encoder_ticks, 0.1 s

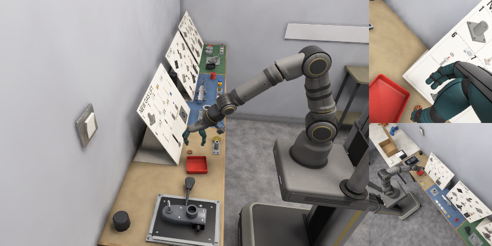R joints 10 15 16 115 -24 15 26, 525 44 101, 0 1 -100, 100 -1 0, 49, tips 13 9 105, 20 70 106, 5 71 106. Torso joints 450. Base. Camera 463 838 807, 10 -79 -61, -99 -14 1
2159,2215,2227,3352,1777,2223,2343,49,13,9,105,20,70,106,5,71,106,450,0,0,2048

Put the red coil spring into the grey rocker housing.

2392,2210,2356,3345,1946,2237,2069,49,13,8,105,20,70,106,5,71,106,450,0,0,2048
